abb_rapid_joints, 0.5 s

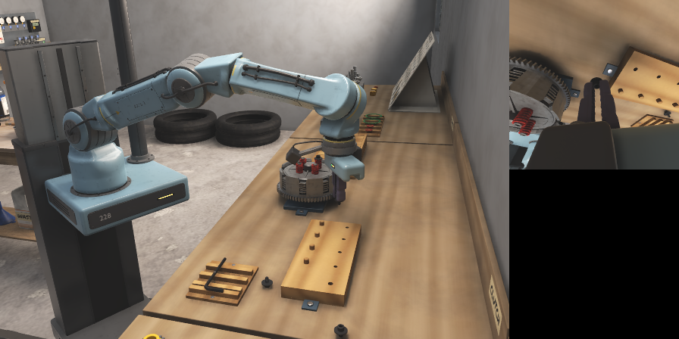R joints -16 64 15 38 -42 94 -66, 721 248 68, 0 0 -100, 89 -45 0, 8. Torso joints 482. Base. Camera 1305 -438 460, -73 59 -35, 64 77 -5
MoveAbsJ [-16.2,64.4,15.2,37.8,-42.3,94.5,-65.9], vmax, fine, tool0;
g_MoveTo 7.8;
Set_torso [481.9];
Set_base [0.0,0.0,0.0];

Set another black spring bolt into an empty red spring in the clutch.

MoveAbsJ [-10.9,53.2,27.9,55.3,-48.9,90.3,-118.4], vmax, fine, tool0;
g_MoveTo 0.0;
